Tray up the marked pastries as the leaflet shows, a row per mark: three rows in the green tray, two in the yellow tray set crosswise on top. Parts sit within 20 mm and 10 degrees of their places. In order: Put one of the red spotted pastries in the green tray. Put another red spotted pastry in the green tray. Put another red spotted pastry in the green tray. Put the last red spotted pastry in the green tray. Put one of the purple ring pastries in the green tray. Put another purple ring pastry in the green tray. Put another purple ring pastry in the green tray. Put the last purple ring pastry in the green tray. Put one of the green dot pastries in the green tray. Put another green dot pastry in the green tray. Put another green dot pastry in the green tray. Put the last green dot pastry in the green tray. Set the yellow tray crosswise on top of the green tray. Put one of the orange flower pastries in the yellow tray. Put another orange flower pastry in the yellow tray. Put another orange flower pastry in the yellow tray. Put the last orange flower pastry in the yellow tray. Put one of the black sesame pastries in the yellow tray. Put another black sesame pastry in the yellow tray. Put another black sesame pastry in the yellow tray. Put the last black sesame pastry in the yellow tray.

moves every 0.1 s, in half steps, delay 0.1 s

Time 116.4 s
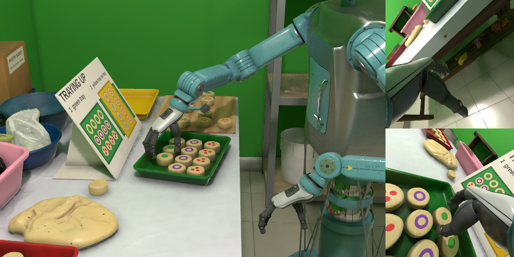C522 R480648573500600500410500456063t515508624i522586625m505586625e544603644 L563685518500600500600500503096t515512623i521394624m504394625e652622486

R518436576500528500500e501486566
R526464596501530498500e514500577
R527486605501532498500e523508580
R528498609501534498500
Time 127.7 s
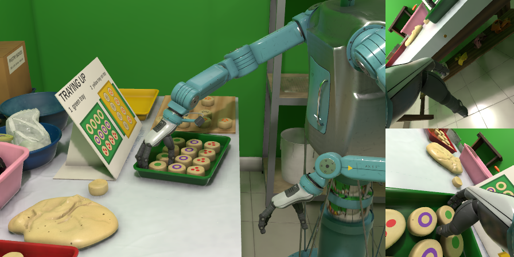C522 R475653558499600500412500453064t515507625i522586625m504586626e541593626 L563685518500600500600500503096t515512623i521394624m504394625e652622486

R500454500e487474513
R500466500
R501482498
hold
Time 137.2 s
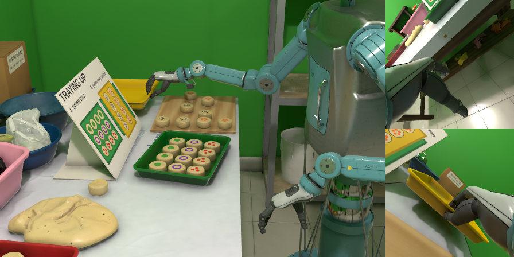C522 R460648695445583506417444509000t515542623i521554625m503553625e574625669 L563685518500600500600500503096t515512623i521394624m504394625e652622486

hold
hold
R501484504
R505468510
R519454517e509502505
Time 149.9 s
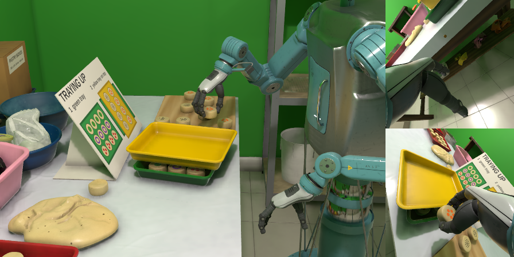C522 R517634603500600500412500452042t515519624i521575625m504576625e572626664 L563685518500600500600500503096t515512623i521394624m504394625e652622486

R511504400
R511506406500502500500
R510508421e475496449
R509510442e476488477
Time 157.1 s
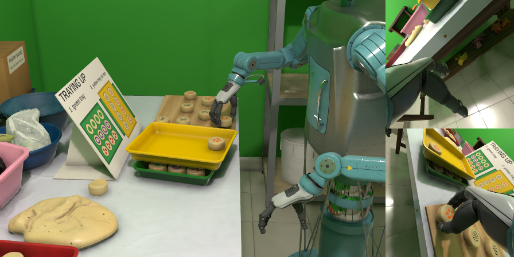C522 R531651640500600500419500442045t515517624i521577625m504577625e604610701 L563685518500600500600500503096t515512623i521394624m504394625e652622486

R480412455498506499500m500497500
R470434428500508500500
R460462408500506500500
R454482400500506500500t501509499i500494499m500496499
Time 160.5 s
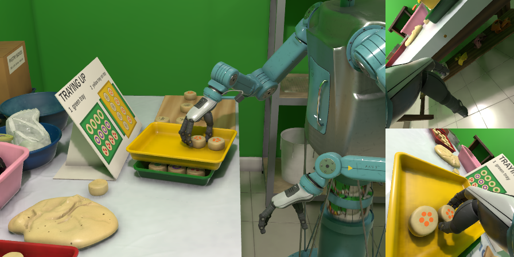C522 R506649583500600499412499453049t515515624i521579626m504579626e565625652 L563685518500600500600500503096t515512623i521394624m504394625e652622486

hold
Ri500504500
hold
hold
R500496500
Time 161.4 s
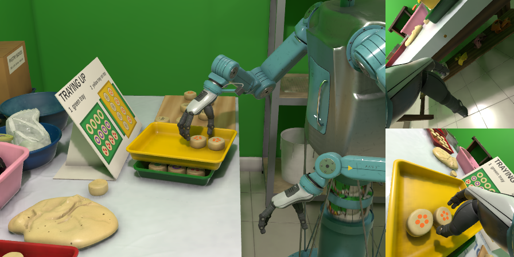C522 R506639585499600499411499455064t515507624i521586626m504586626e562623652 L563685517500600500600500503096t515512623i521394624m504394625e652622486

R507448583503516499500
R509474603502518501500
R512492612500520500500
R512498614501522498500
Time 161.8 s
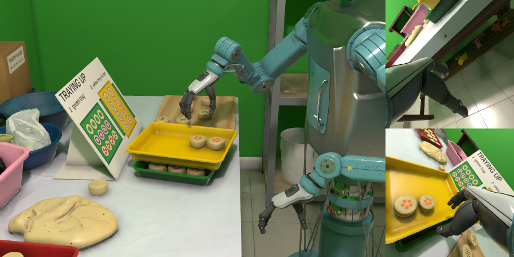C522 R508632605499600500406499467064t515507624i521586626m504586626e566622665 L563685518500600500600500503096t515512623i521394624m504394625e652622486

R510502611501522498500
R510502611501522498500
R510500611500524500500
R510500611502524501500
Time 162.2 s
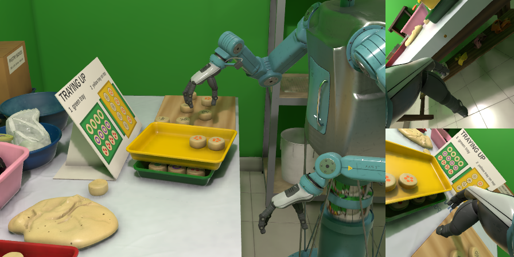C522 R510632629500600499401500483064t515507624i521586626m504586626e577620681 L563685518500600500600500503096t515512623i521394624m504394625e652622486

R510500611502524501500
R510500611501524498500
R512500612501522498500
R512502612500522500500
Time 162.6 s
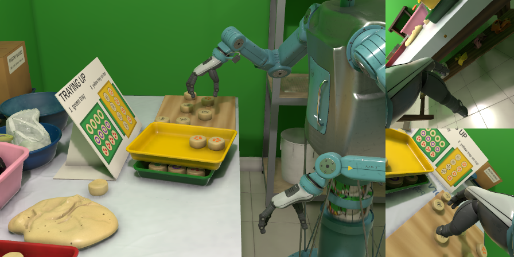C522 R513632653500600500400500500064t515507624i521586626m504586626e590615693 L563685518500600500600500503096t515512623i521394624m504394625e652622486

R510502611502524501500
R510502611502524501500
R510506611500522500500
R511516610501520498500
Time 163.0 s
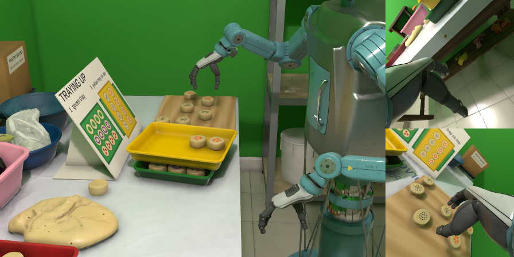C522 R515633681500600499402500519064t515507624i521586626m504586626e602609701 L563685518500600500600500503096t515512623i521394624m504394625e652622486

R510530605503520499500
R509546596502520501500
R509558573502518501500
R505564548502514501500
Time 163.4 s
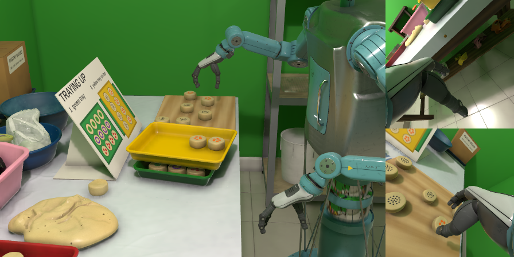C522 R517643699500600500405500532064t515507624i521586626m504586626e610611700 L563685518500600500600500503096t515512623i521394624m504394625e652622486

R502552524
R502536507
R500516500
hold
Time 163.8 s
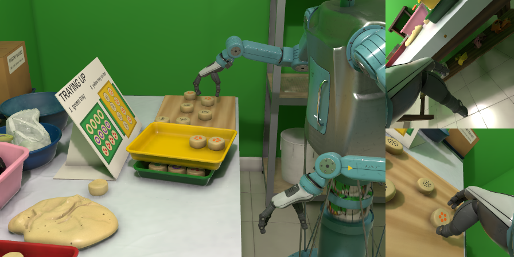C522 R517650701499600500406499534064t515507624i521586626m504586626e612613698 L563685518500600500600500503096t515512623i521394624m504394625e652622486

R500500500
hold
R500504500t500498500i500502500m500502500
R498522499
R497540501
R497538501
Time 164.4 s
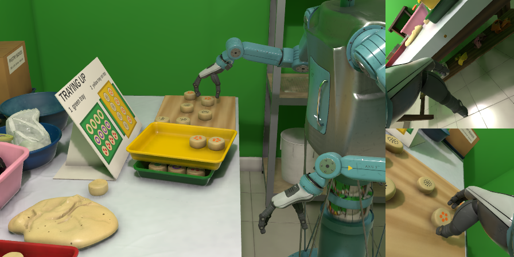C522 R517653701500600500406500534067t515506624i521588626m504588626e612615697 L563685518500600500600500503096t515512623i521394624m504394625e652622486

R498522499
R500508500
hold
R500500500
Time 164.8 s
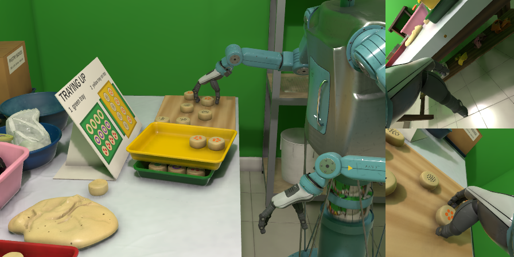C522 R517657701499600500406499534068t515505624i521588626m504588626e612616696 L563685518500600500600500503096t515512623i521394624m504394625e652622486

hold
Rt500503500i500499500m500497500
Rt500508500i500493500m500492500
Rt500512500i500490500m500488500
Rt500511500i500490500m500488500
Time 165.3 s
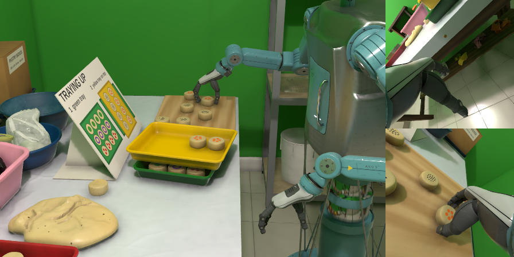C522 R517657701499600500406499534054t515512625i521582626m504581626e612616696 L563685518500600500600500503096t515512623i521394624m504394625e652622486

Rt500510500i500489500m500487500
Rt500499500i500497500m500499500
Rt500504499i500499499m500499498
Rt501510499i500498499
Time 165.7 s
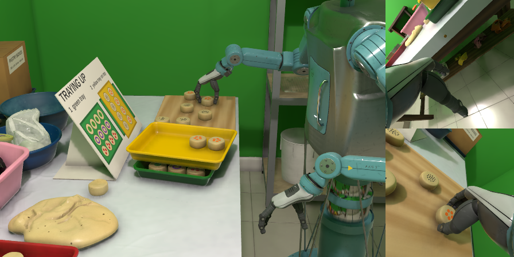C522 R517657701499600500406499534048t515514625i521577626m504577625e612616696 L563685518500600500600500503096t515512623i521394624m504394625e652622486

R500496500i500497499m500498499
R500476500t500510499i500494499m500495499
R499448497i500493499
R496424486500494500500
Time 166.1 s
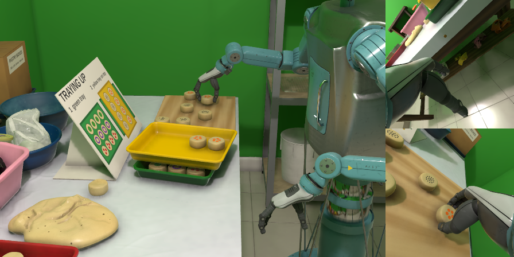C522 R517652701499600500406499534045t515516624i521576625m504576625e612614698 L563685518500600500600500503096t515512623i521394624m504394625e652622486

R493410470498486499500
R487422445498482499500
R482442422500480500500
R478468404501480498500
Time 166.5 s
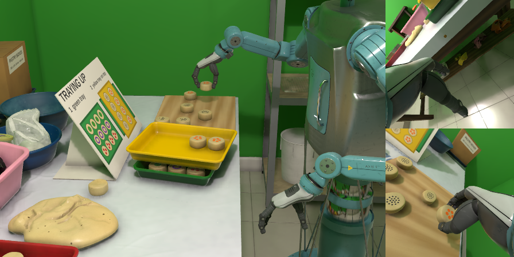C522 R514635687499600500402499520044t515517624i521575625m504575625e606609701 L563685518500600500600500503096t515512623i521394624m504394625e652622486

R476488397500478500500
R475498394500478500500t501509499i500495500m501496500
R477500395498478499500
R477500395498478499500
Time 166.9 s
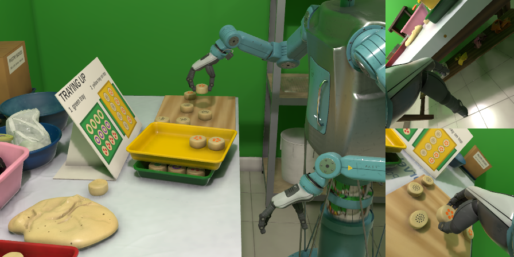C522 R509634664500600500400500504042t515517624i521575626m504575625e594611698 L563685518500600500600500503096t515512623i521394624m504394625e652622486

R475500394497476501500
R475500394499476502500
R477500395500476500500
R477498395498476499500
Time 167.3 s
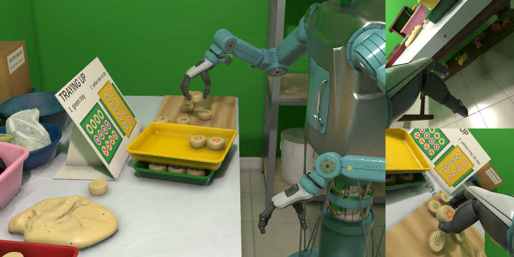C522 R504634644500600501401500489042t515518624i521575626m505575625e581616688 L563685518500600500600500503096t515512623i521394624m504394625e652622486

R475498394498476499500t500510499i500494499m500495499
R475500394499478502500
R477500395499478502500
R477500395500478500500
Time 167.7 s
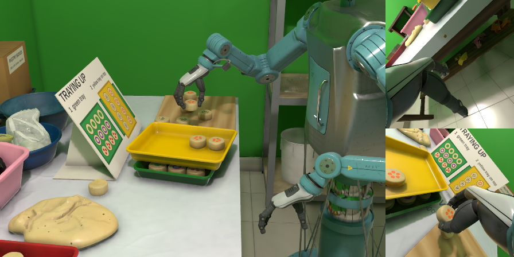C522 R499634622500600500404500472041t515518624i521574625m505574625e568619674 L563685518500600500600500503096t515512623i521394624m504394625e652622486

R477500395500480500500
R477502395497480501500
R478504399497480501500
R480506411500484500500
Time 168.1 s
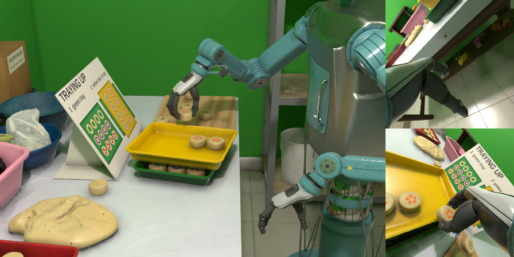C522 R493635597500600500410500457040t515519625i521574625m505574625e558618659 L563685518500600500600500503096t515512623i521394624m504394625e652622486

R484508425500488500500
R488510447
R493512472
R498508489t501507498
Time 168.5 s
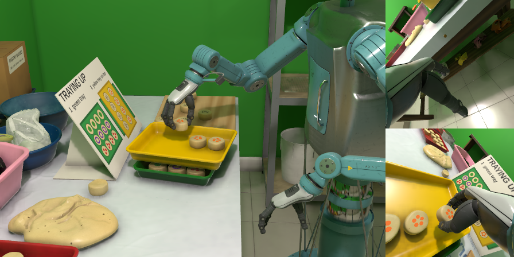C522 R491637587500600501412501453040t515519625i521574625m505574625e555617650 L563685518500600500600500503096t515512623i521394624m504394625e652622486

Rt501506499i500496499m500497499
hold
hold
R499532502t500508499
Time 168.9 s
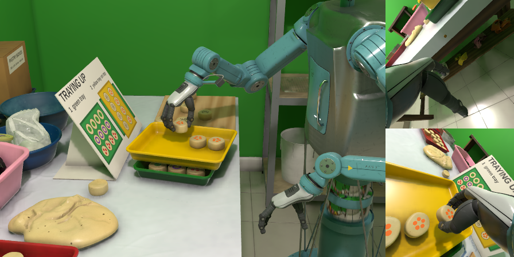C522 R491638587500600500412500453040t516518624i521573625m505573625e555617650 L563685518500600500600500503096t515512623i521394624m504394625e652622486

R499562502t500509499i499495500m500497500
R501558503t500510499
R502534501m500496499
R500516500t500508499i500495499
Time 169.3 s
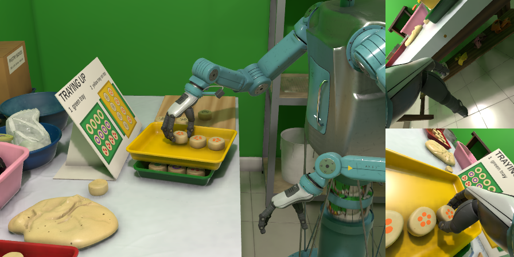C522 R491648587500600500412500453040t515519624i521574626m504573626e559621650 L563685518500600500600500503096t515512623i521394624m504394625e652622486

R500506500t500506499i500496499m500497499
hold
hold
Rt500505500i500497500m500498500
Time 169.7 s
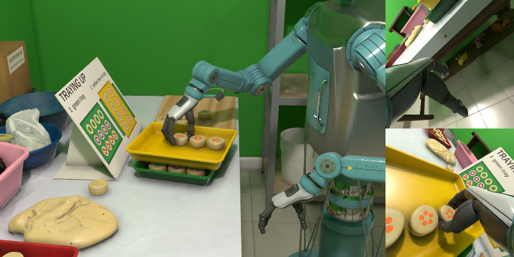C522 R491649587500600500412500453040t515518624i521573625m504573625e559621650 L563685518500600500600500503096t515512623i521394624m504394625e652622486

Rt500502500i500499500m500499500
Rt500499500i500501500m500501500
Ri500501500m500501500
Rt500499500i500502500m500502500
Rt500498500i500502500m500503500
Rt500495500i500506500m500506500
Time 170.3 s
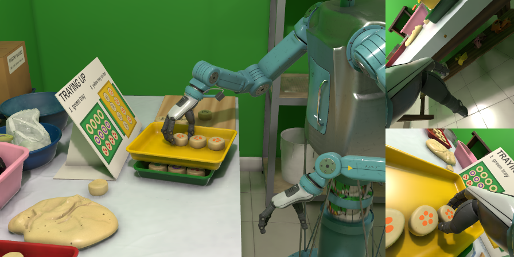C522 R491649587500600500412500453046t515516625i521576626m504576626e559621650 L563685518500600500600500503096t515512623i521394624m504394625e652622486

Rt500490500i500510500m500511500
Rt500493500
hold
hold
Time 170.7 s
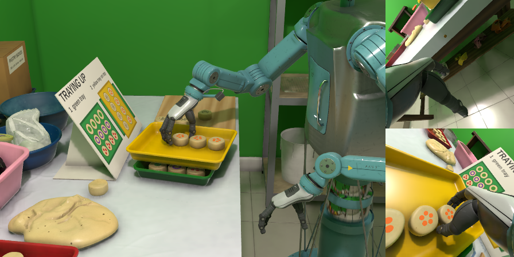C522 R491649587500600500412500453064t515507625i521586626m504587626e559621650 L563685518500600500600500503096t515512623i521394624m504394625e652622486

hold
R500496500
R500476500
R499452504
R500432523500502500500
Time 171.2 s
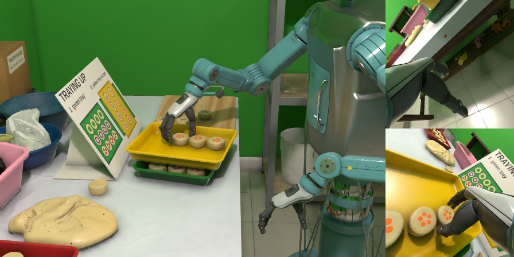C522 R491642588500600500412500453064t515507625i521586626m504587626e557619651 L563685518500600500600500503096t515512623i521394624m504394625e652622486

R503426547500506500500
R506446574500510500500
R505472595500512500500
R506490606501512498500
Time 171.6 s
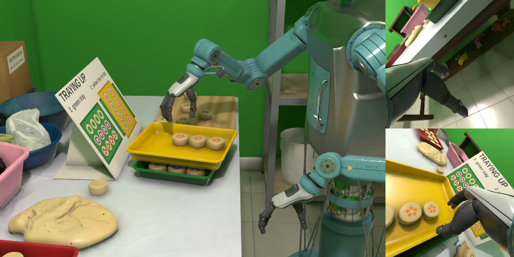C522 R492632605499600500408499460064t515507625i521586626m504587626e558617660 L563685518500600500600500503096t515512623i521394624m504394625e652622486

R506498606500514500500
R506500606500514500500
R508500606501514498500
R507500608501514498500
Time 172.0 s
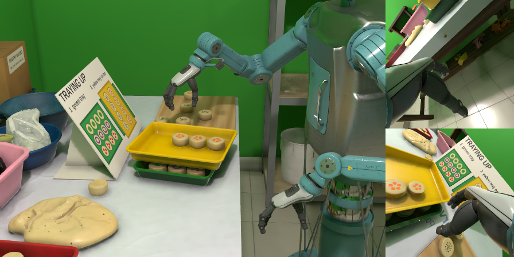C522 R494632625500600500405500468064t515507625i521586626m504587626e566616675 L563685518500600500600500503096t515512623i521394624m504394625e652622486

R506502606500514500500
R506500606500514500500
R506500606500514500500
R506500606502516501500
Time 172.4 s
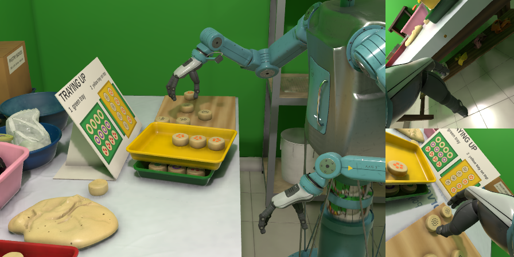C522 R495632651499600499402499480064t515507625i521586626m504587626e575614687 L563685518500600500600500503096t515512623i521394624m504394625e652622486

R506500606503516499500
R505500608501516498500
R507500608500514500500
R508500606500514500500
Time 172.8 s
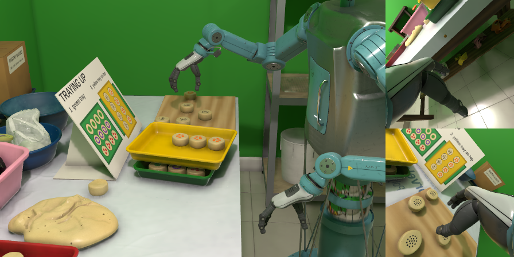C522 R496632674500600500400500491064t515507625i521586626m504587626e584609696 L563685518500600500600500503096t515512623i521394624m504394625e652622486

R506500606500514500500
R506502606500514500500
R506504606502514501500
R506510606502514501500
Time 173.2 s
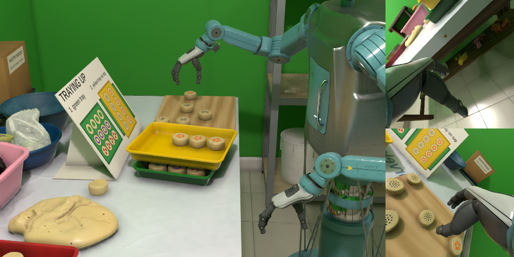C522 R498632694500600500400500500064t515507625i521586626m504587626e591604702 L563685518500600500600500503096t515512623i521394624m504394625e652622486

R507518604500514500500
R507532597500514500500
R505546589502512501500
R504558567503510499500
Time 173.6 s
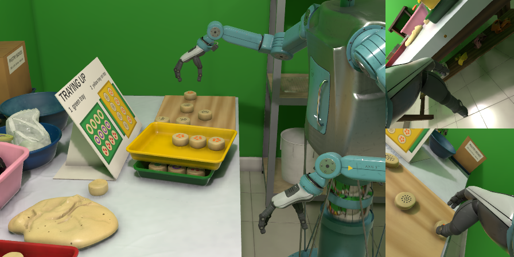C522 R499640717500600499401500510064t515507625i521586626m504587626e593603703 L563685518500600500600500503096t515512623i521394624m504394625e652622486

R503562541503508499500
R500550519
R500532506
R500514500
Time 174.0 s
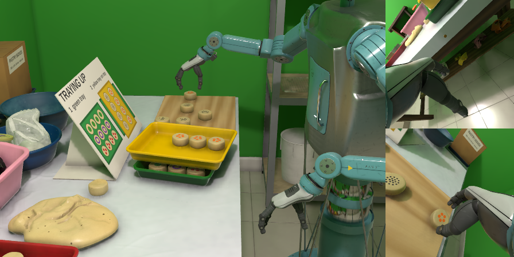C522 R499649721500600500401500513064t515507625i521586626m504587626e592605701 L563685518500600500600500503096t515512623i521394624m504394625e652622486

R501506498
hold
hold
R499522497t500497500i500503500m500502500
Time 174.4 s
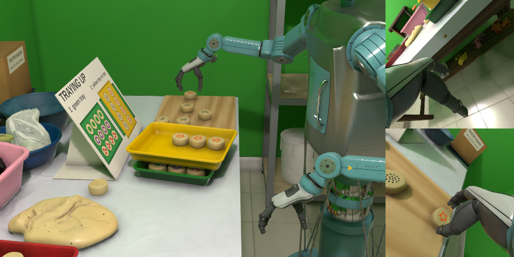C522 R499650721500600501401500513064t515507625i521586626m504587626e593606701 L563685518500600500600500503096t515512623i521394624m504394625e652622486

R499542497
R501538498t500498500
R500520500
R500510500
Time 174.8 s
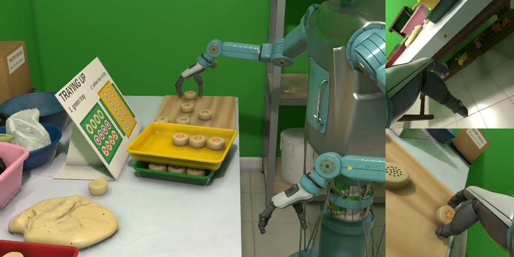C522 R499657720500600500401500513069t515505625i521589626m504589626e592608700 L563685518500600500600500503096t515512623i521394624m504394625e652622486

hold
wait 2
Rt500502500i500499500m500497500
Rt500507500i500493500m500492500
Rt500511500i500489500m500488500
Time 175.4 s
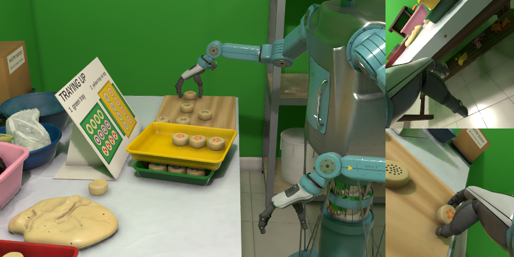C522 R499657720500600500401500513060t515509625i521584626m504583626e592608699 L563685518500600500600500503096t515512623i521394624m504394625e652622486

Rt500510500i500489500m500488500
Rt500510500i500489500m500487500
Rt500499500i500494500m500499499
Rt500503499i500499499m500499498
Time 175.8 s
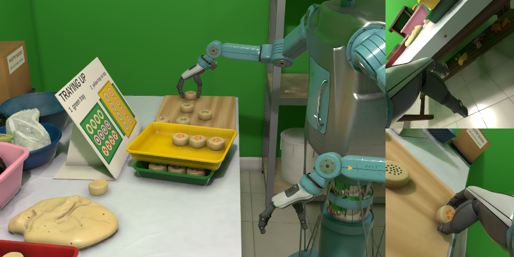C522 R499657720500600500401500513048t515512625i521575626m504576627e592608699 L563685518500600500600500503096t515512623i521394624m504394625e652622486

Rt500509499i500499499m500499498
R500496500t500511499
R500474500t500510499i500495500m500495500
R499446497i500494499
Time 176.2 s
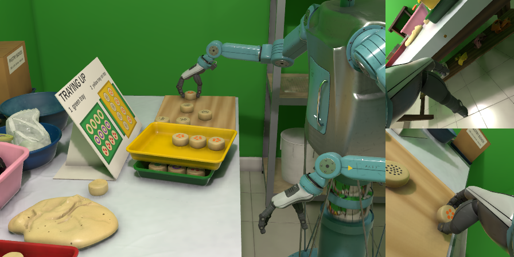C522 R499655720500600500401500513046t515515624i521576625m504577625e592608700 L563685518500600500600500503096t515512623i521394624m504394625e652622486

R496422486499496502500i500493499m500493499
R496410469499490502500t500509499
R490422442498488499500m500495499
R484444416499488497500
